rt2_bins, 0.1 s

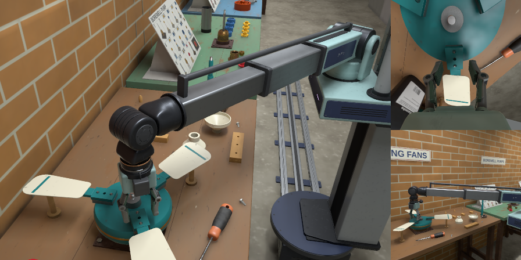R 637 804 1001, 0 0 -100, -88 -48 0, 54. Base. Camera 438 1365 1601, 11 -83 -54, -99 -15 2

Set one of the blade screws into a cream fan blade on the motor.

0 118 119 131 128 128 130 111 128 128 128
